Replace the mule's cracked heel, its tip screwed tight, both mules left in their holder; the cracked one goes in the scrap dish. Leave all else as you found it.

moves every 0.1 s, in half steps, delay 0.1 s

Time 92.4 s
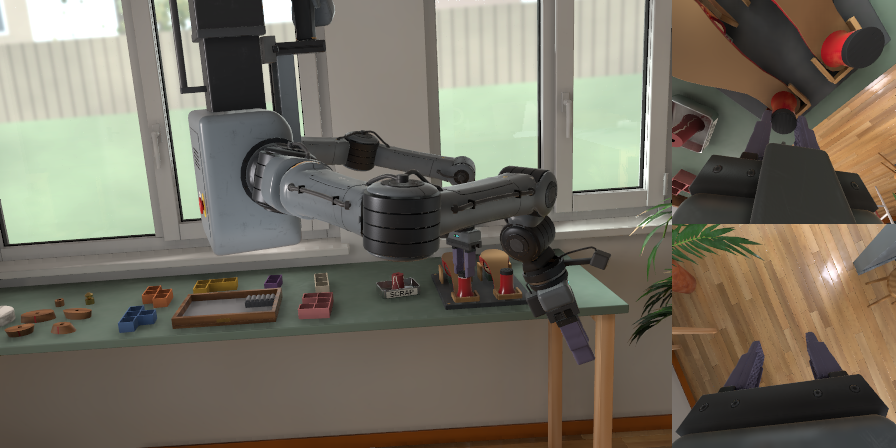C513 R595616497539592491477500403060e518544451 L582643686500600500542500409035e513549687

L502500499500612500500e505476496
L502500499500612500500
L500500500500612500500
L499500498500610500500
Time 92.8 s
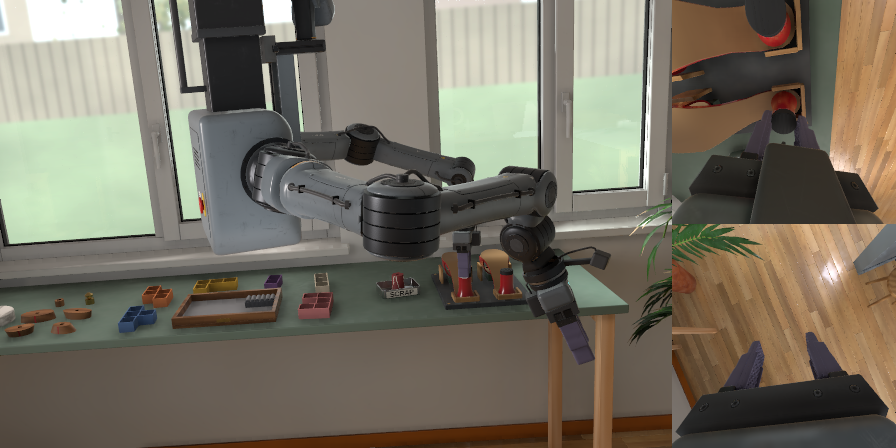C513 R595616497539592491477500403060e518543451 L582643686500600500457500410035e514544686

L500500500500610500500
L500500500500612500500e502492499
L500500500500612500500e500502500
L500500500500612500500e500502500
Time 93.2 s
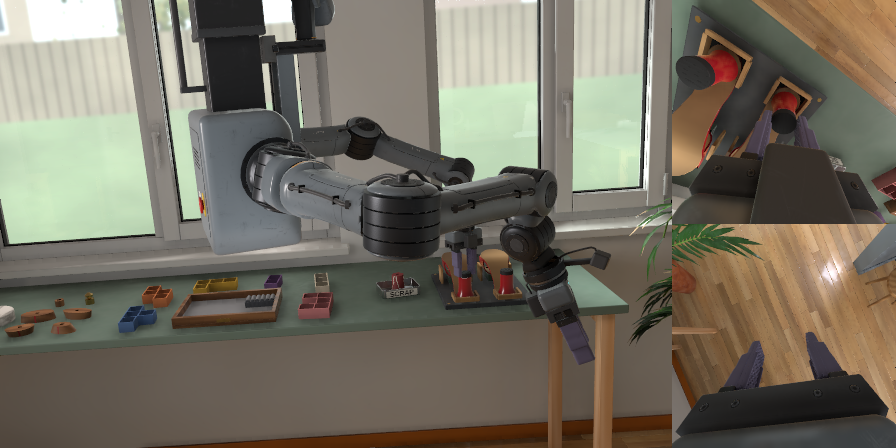C513 R595616497539592491477500403060e518543451 L582643686500600500404500474035e514541686

L500500500500612500500e500500500
L500500500500612500500e500500500
L500500500500612500500e500500500
L500500500500612500500e502498499
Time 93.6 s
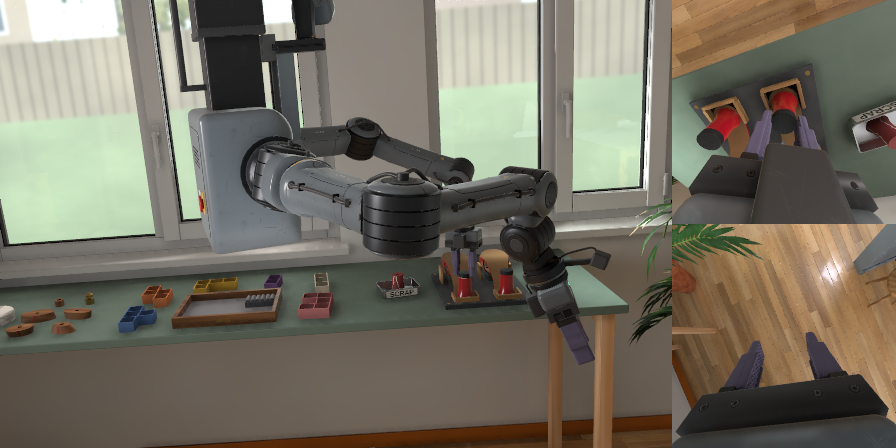C513 R595617497539592491477500403060e518543451 L582643686500600500417500556035e514541686

L500500500500612500500e502502499
L500502500500612500500e499502498
L500502500500612500500e504500499
L500502500502610499500e500502500
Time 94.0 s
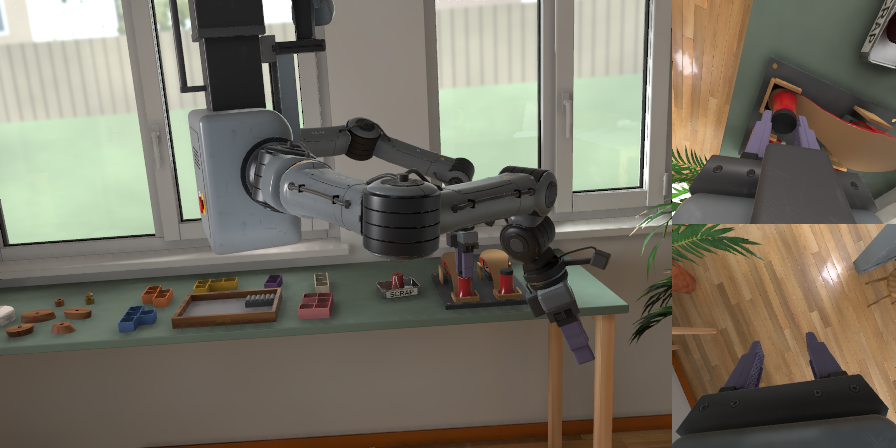C513 R595617497539592491477500403060e518543451 L582643685500600499500501600035e514541686

L500502500500612500500e499504498
L500502500500610500500
L500500500502596499500e503498501
L500500500500574500510
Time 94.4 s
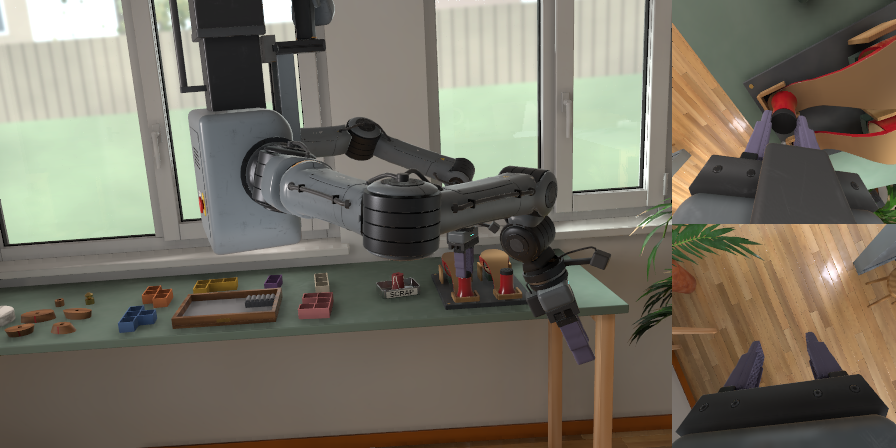C513 R595616497539592491477500403060e518543451 L582643685500600500575500566035e514541686

L500500500500542500500
Le501504502
hold
hold
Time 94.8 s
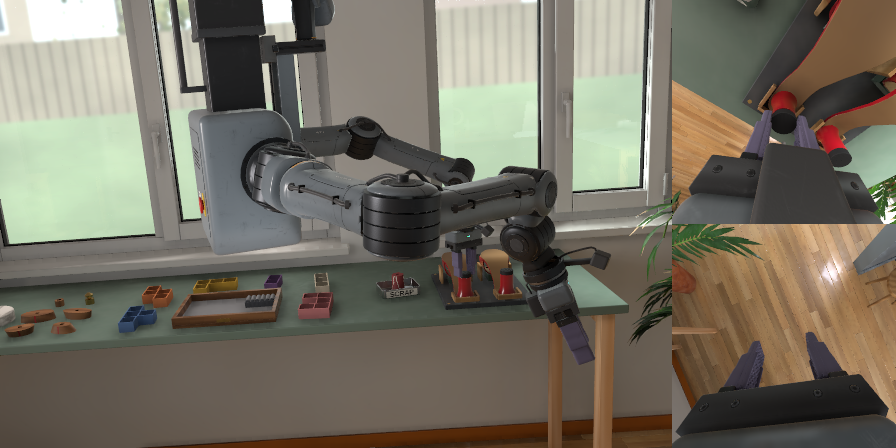C513 R595616497539592491477500403060e518543451 L582643685500600500590501544039e515541686

hold
L500500500500494500500
L500500500500468500500
L500502500500440500500
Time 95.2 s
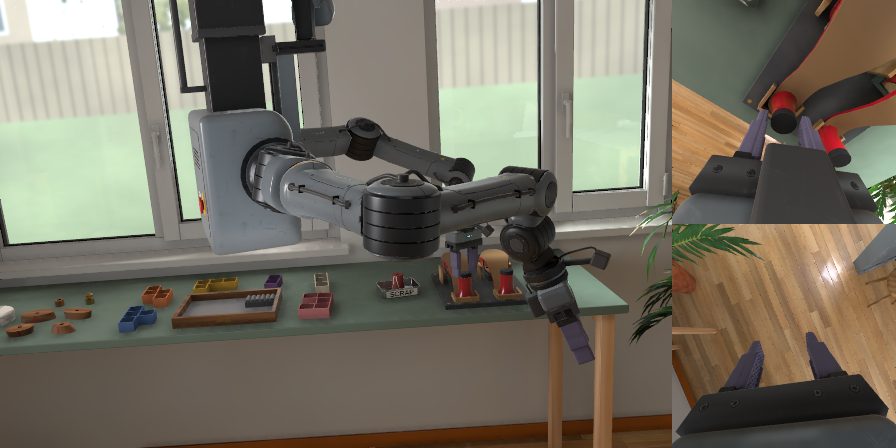C513 R595616497539592491477500403060e518543451 L582643685500600500589500546045e514541686

L500500500500416500500
L500500500500402500500
L501500502500398500500
L500500500500396500500
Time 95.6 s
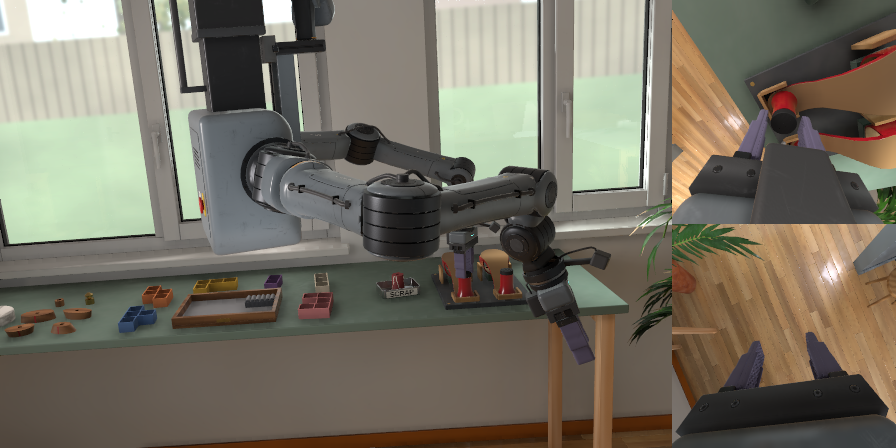C513 R595616497539592491477500403060e518543451 L582643685500600500538500593045e514546687

L500500500500394500500
L500502500500396500500
L500500500500396500500e498506501
L500500500500396500500e504496501
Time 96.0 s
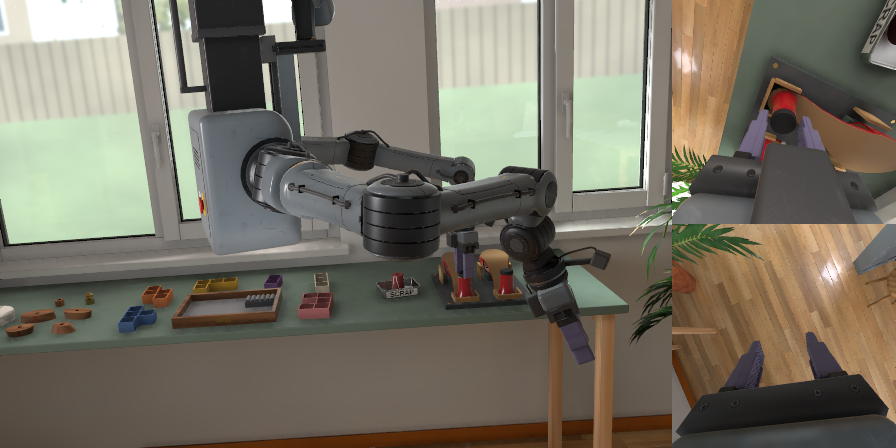C513 R595616497539592491477500403060e518543451 L582643686500600499468501595045e513550687

L502498499500396500500
L499500498501394502500e503502495
L498500501501396502500e499494496
L500500500500396500500
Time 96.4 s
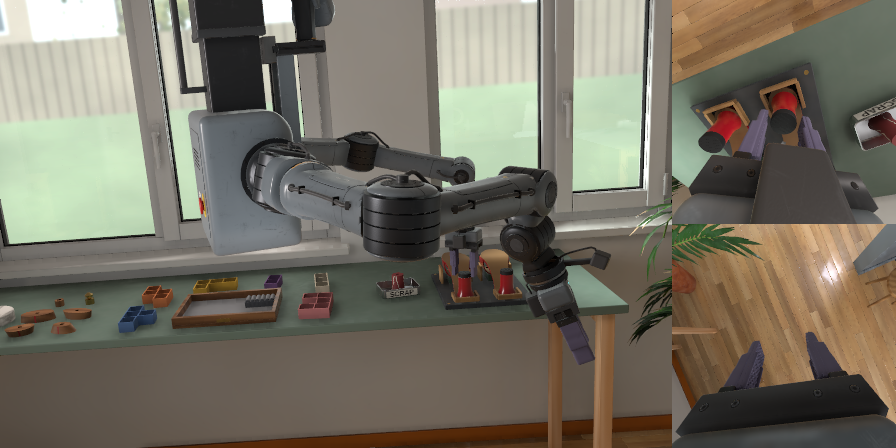C513 R595616497539592491477500403060e518544451 L582643685500600500409500542045e513550687

L500502500500394500500e498502501
L500502500500394500500e500494500
L502498499500396500500
L500498500500396500500e501500502
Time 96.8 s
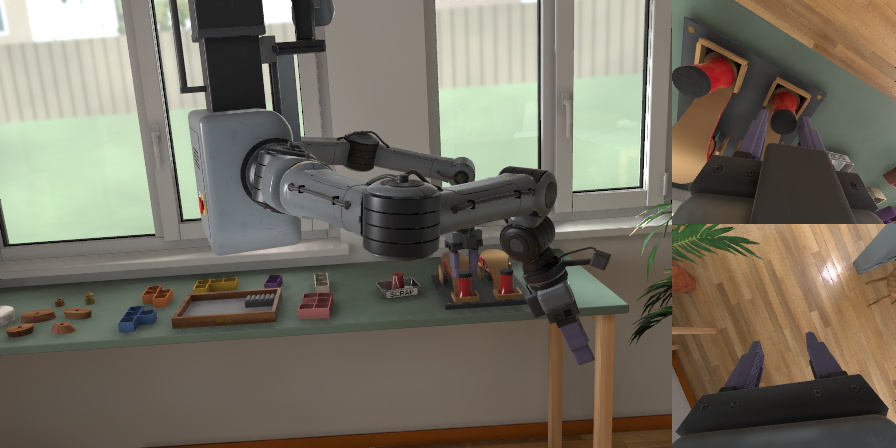C513 R595616497539592491477500403060e518543451 L582643685500600500407500463045e513550687

L498500501500396500500e501494502
L499500503500396500500
L500500500500396500500e502502499
L500502500500394500500e503496501
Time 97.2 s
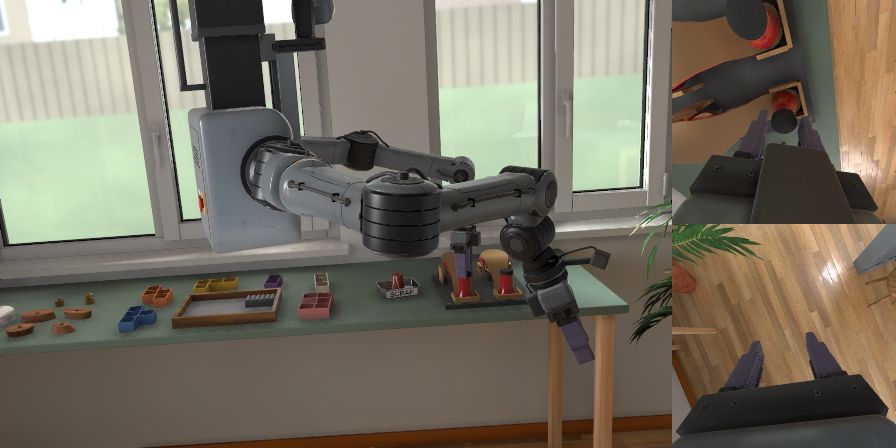C513 R595616497539592491477500403060e518543451 L582643686500600500463500407045e513550687

L502500499500396500500
L500500500500398500500e502502499
L500498500500410500500
L500500500500428500475
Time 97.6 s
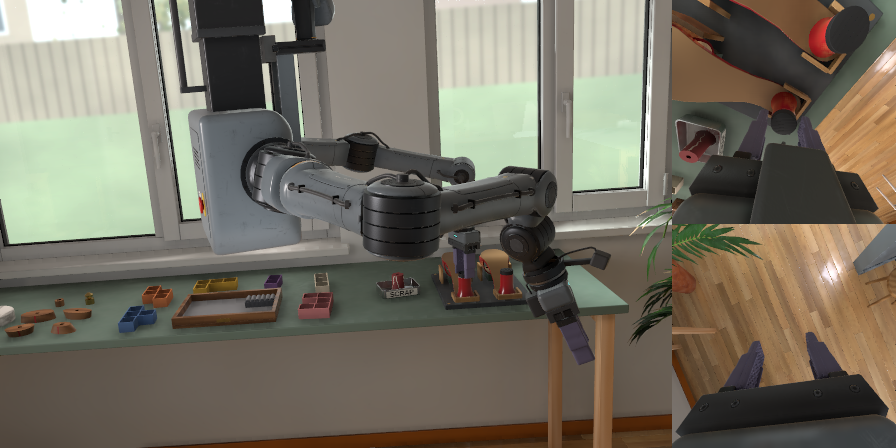C513 R595616497539592491477500403060e518543451 L582643686500600500549500413045e513550687

L498502501500458500500
L498500501500486500500
hold
hold
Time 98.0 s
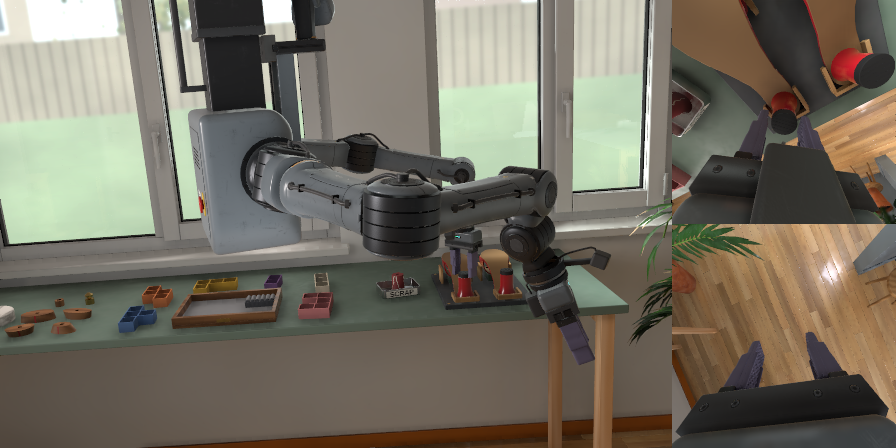C513 R595616497539592491477500403060e518543451 L582643686500600500570500429035e513551687

hold
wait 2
L502500499500532500500
L502500499500566500500
L500500500500590500500
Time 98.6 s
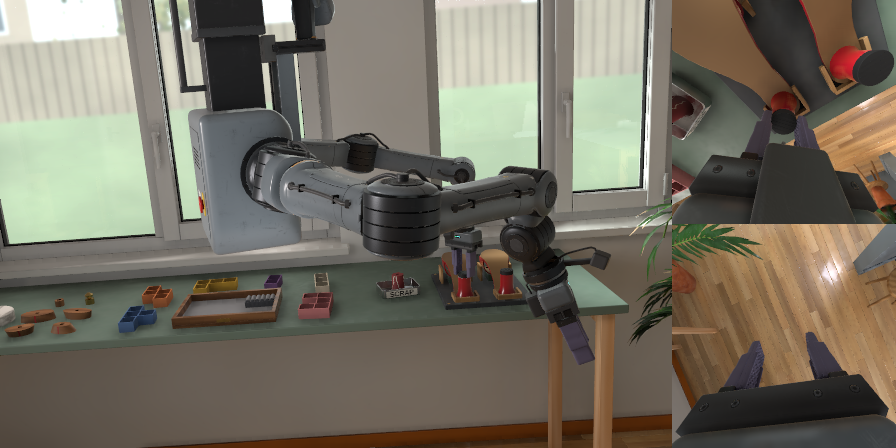C513 R595616497539592491477500403060e518543451 L582643686500600500557500418035e513551687

L499500498500606500500e503476501
L500500500500612500500
L500500500500612500500
L500500500500612500500
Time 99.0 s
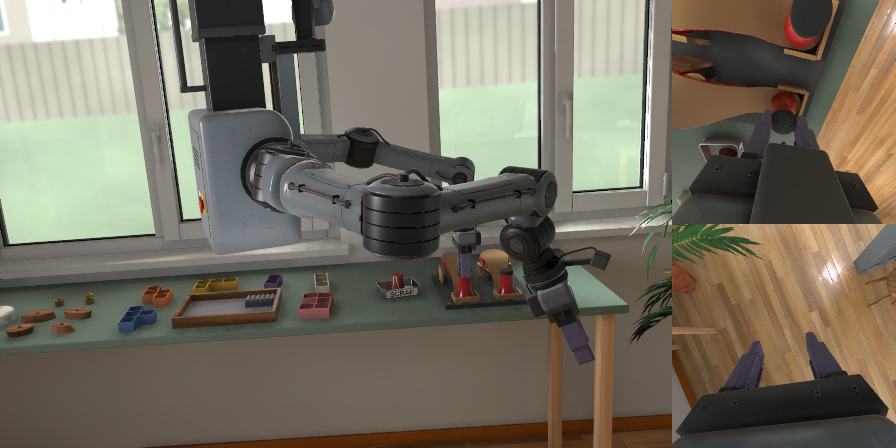C513 R595616497539592491477500403060e518543451 L582643686500600500479500402035e513546687

L500500500500614500500e507472496
L499500498500614500500
L500500500500612500500
L500500500500612500500e501496497
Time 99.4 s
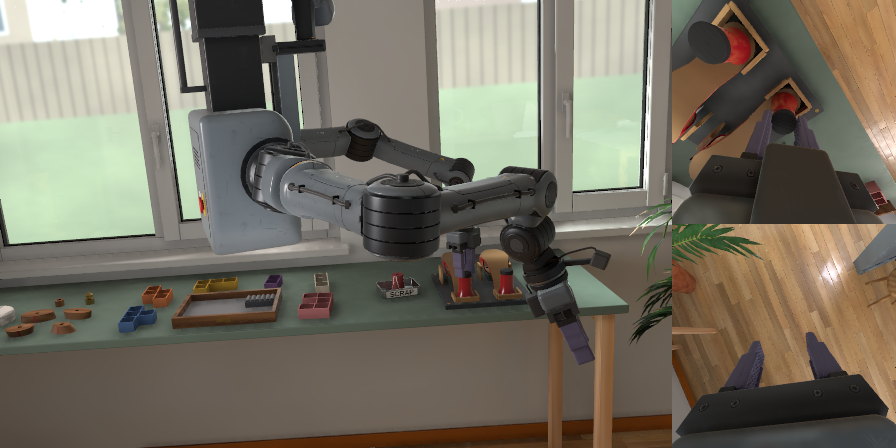C513 R595616497539592491477500403060e518543451 L582643686500600500417500444035e514541686

L500500500500614500500e500506500
L500500500500614500500e502502499
L500500500502614499500e500498500
L500500500502614499500e500498500
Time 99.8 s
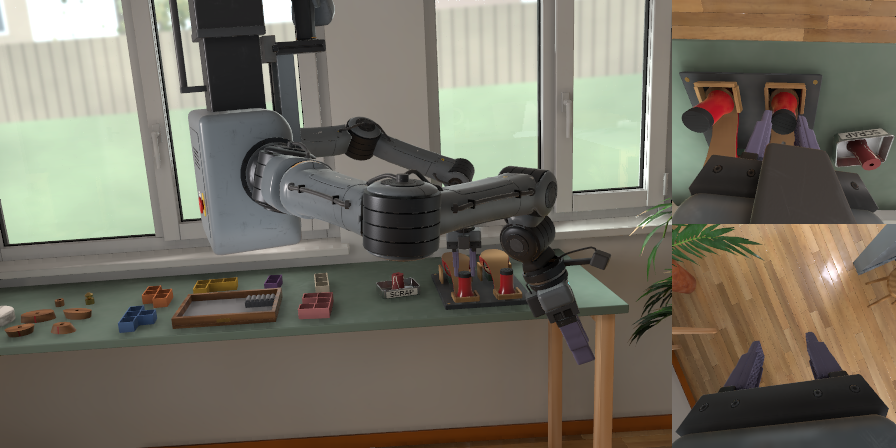C513 R595616497539592491477500403060e518543451 L582643685500600499408500539035e514541686

L500500500500612500500e500502500
L500500500500614500500e500502500
L500500500500612500500e500504500
L500500500500596500500
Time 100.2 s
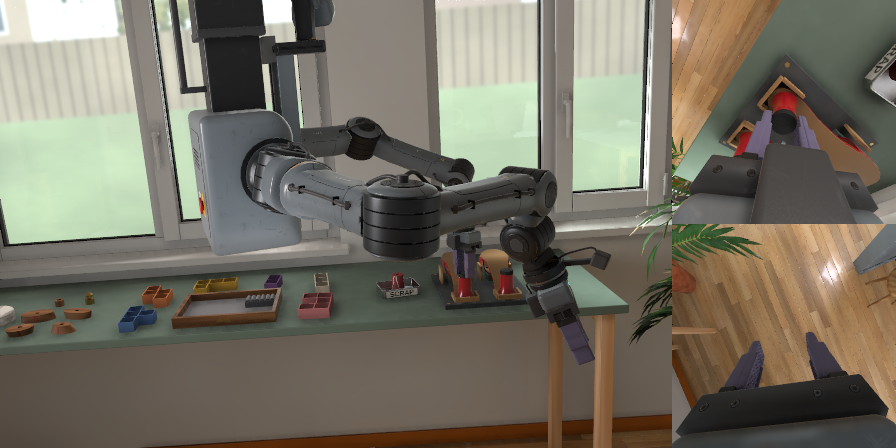C513 R595616497539592491477500403060e518543451 L582643685500600500461500592035e514541686

L500500500500578500500e500502500
L500500500500560500500
L500500500500546500500
L502500499500544500500e499502498
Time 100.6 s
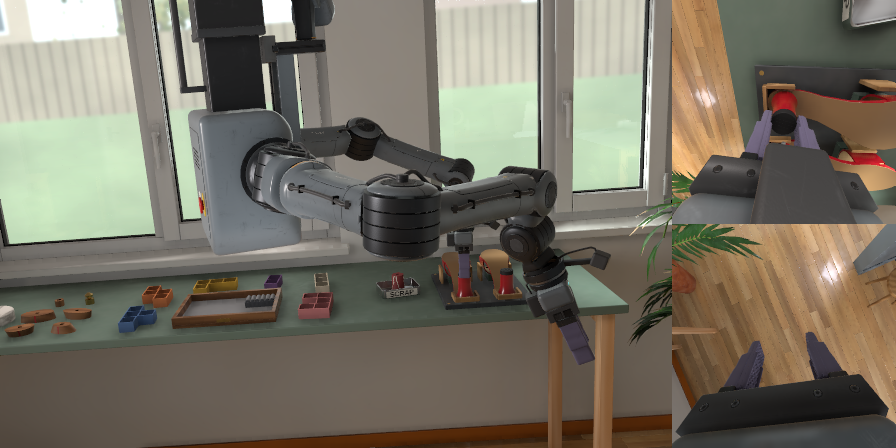C513 R595616497539592491477500403060e518543451 L582643685500600500521500598035e514541686

L502500499500544500500
L503500501499542498500e497502503
L503500501499542498500
L504500501500544500500e501504497
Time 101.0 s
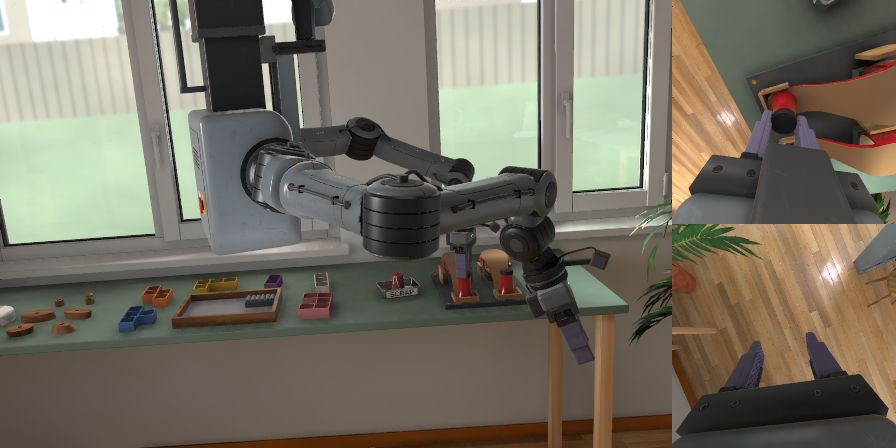C513 R595616497539592491477500403060e518542451 L581644685500600500553500585035e514541686

L503500501500546500500
L501500502501544497500
L501500504501542497500e497502505
L501500504500542500500
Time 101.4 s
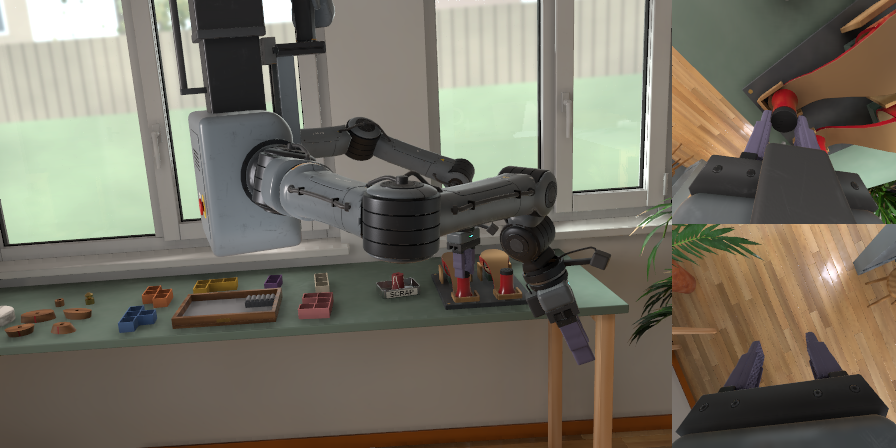C513 R595616497539592491477500403060e518544451 L582644685500600500575500567035e514541686

L501500504500540500500
L503500503502526499500
hold
hold
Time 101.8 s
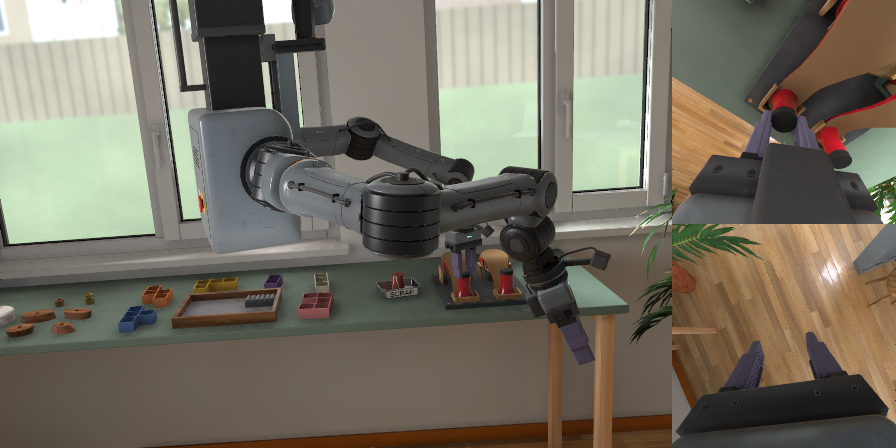C513 R595617497539592491477500403060e518543451 L582644685500600500589501546035e515541685

L503500501500500500500
hold
L500500500
hold
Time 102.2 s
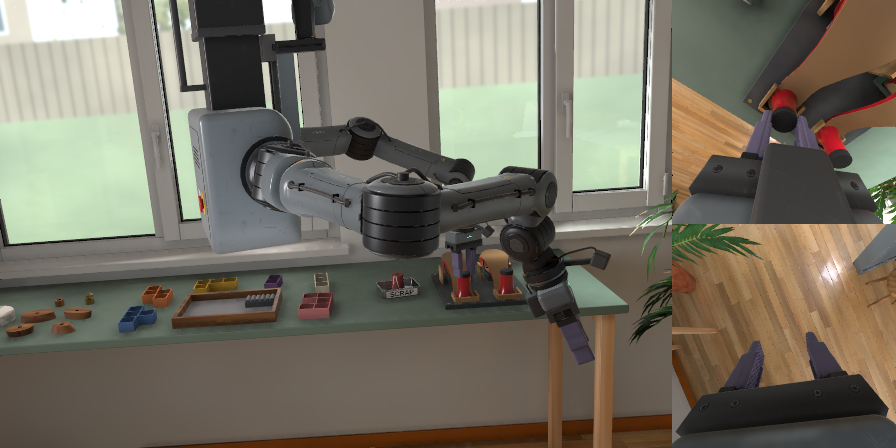C513 R595616497539592491477500403060e518543451 L582644685499600500589501546034e515541685

L500500500500500500524
hold
hold
hold
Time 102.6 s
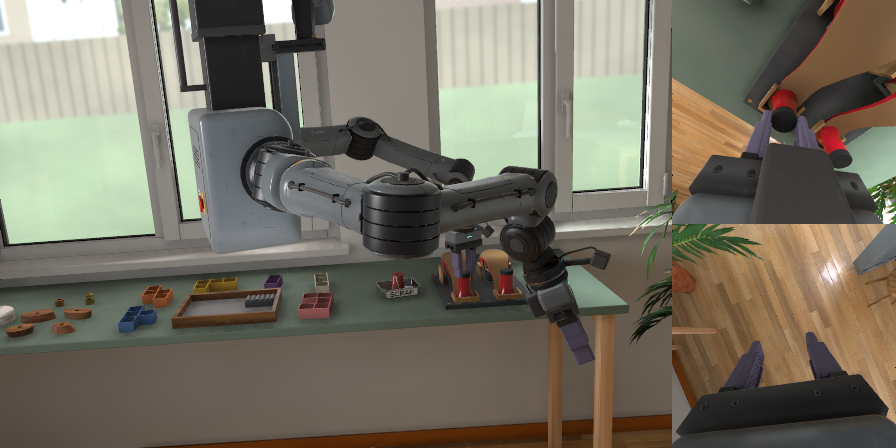C513 R595616497539592491477500403060e518543451 L582644685499600500589501546035e515541685

hold
hold
L500498500
L501482502500502500500
L501464504
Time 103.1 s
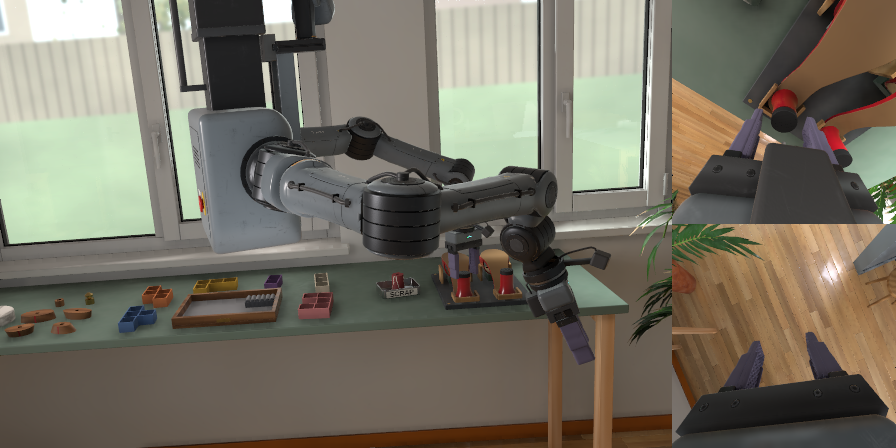C513 R595616497539592491477500403060e518543451 L582643685499600500589501546058e515541685

L496444501501502496500
L486428496502502493504
L466432492504500486500e444454570
L452442486507500477507e421468590
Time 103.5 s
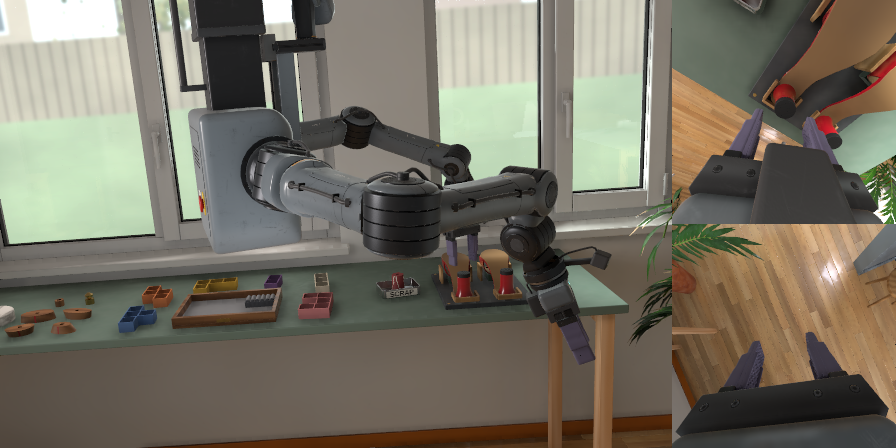C513 R595616497539592491477500403060e518543451 L580630685504600501590496544058e507530696

L443452484508500472500
L442458482508500472510
L443466480507500475500
L448470481507500475500
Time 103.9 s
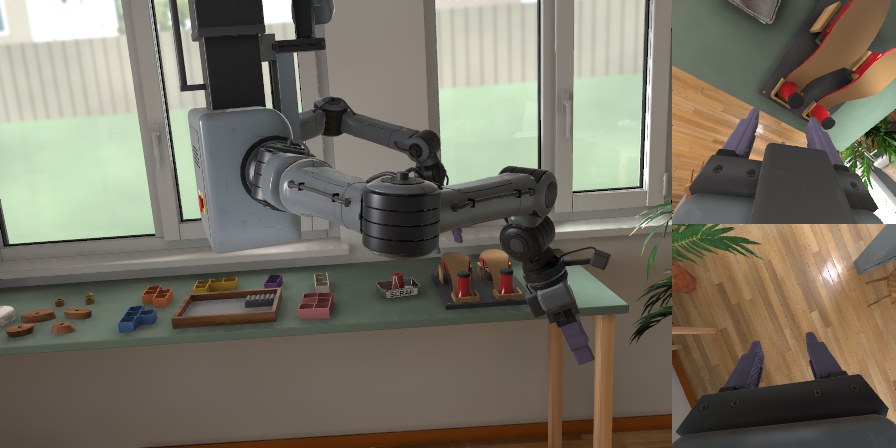C513 R595616497539592491477500403060e518543451 L569620682523597507587477544068e493526709

L458476486507500481500
L470482491505500488500
L486490494502500493500
hold
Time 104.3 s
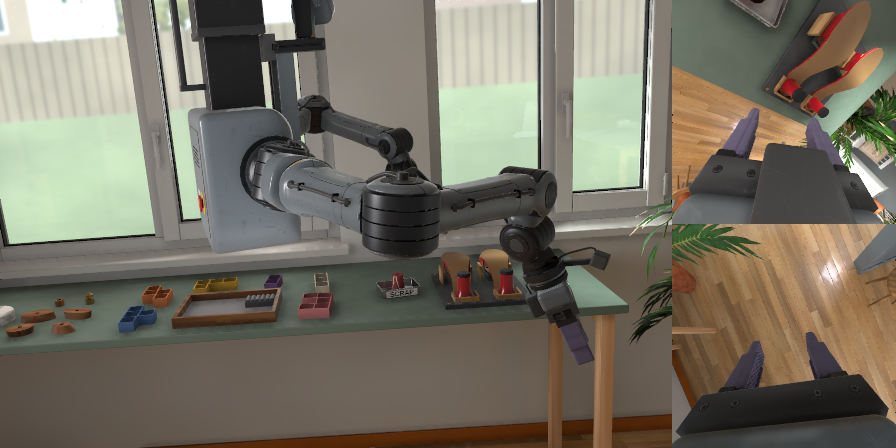C513 R595616497539592491477500403060e518543451 L559614679538592512582461542068e481524716

hold
hold
hold
hold
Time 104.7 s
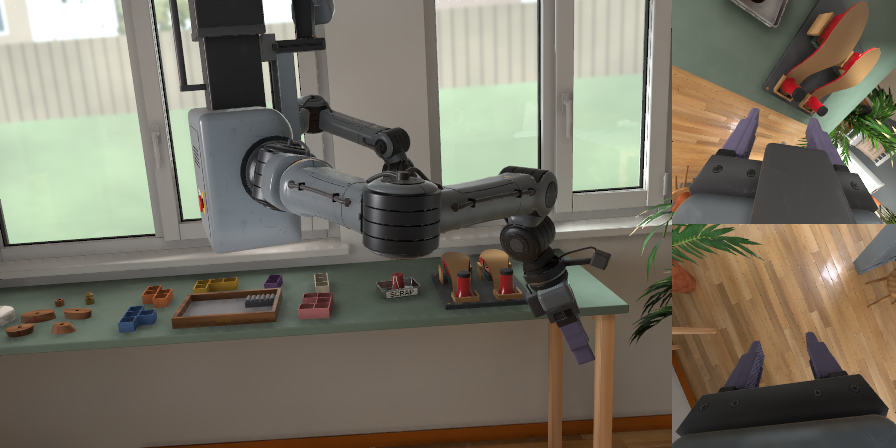C513 R595616497539592491477500403060e518543451 L559614678538592512582460542068e481524716

hold
hold
hold
hold
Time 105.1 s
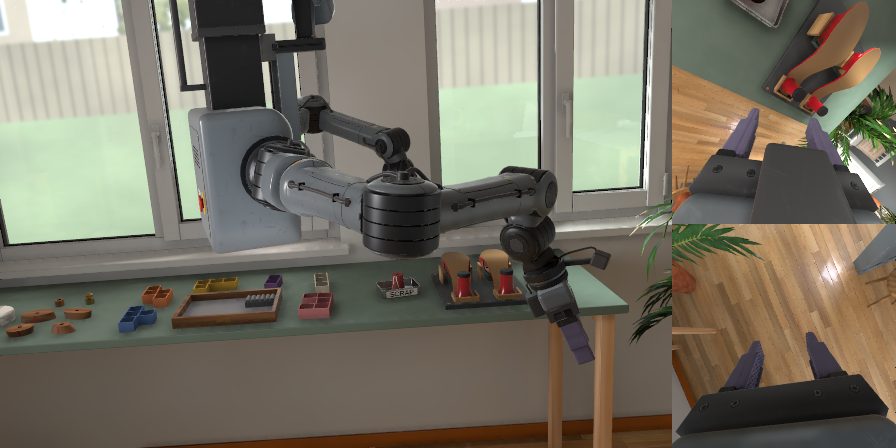C513 R595616497539592491477500403060e518543451 L559614678538592512582461542068e481524716

hold
hold
hold
hold
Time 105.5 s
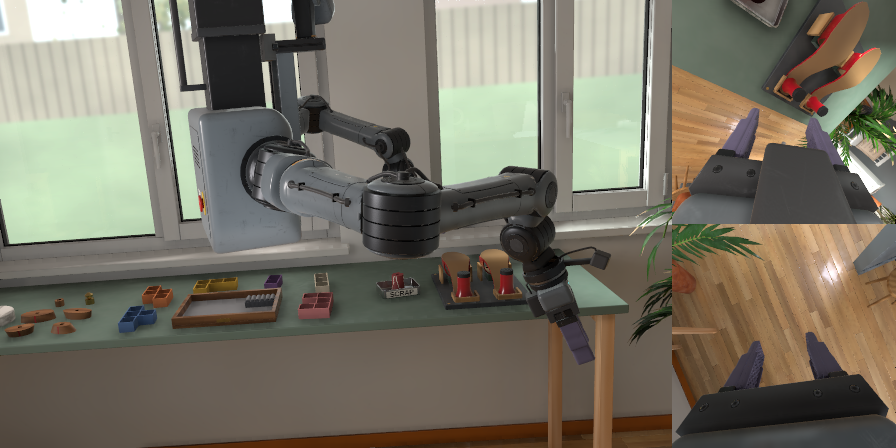C513 R595616497539592491477500403060e518543451 L559614678538592512582461542068e481524716

done
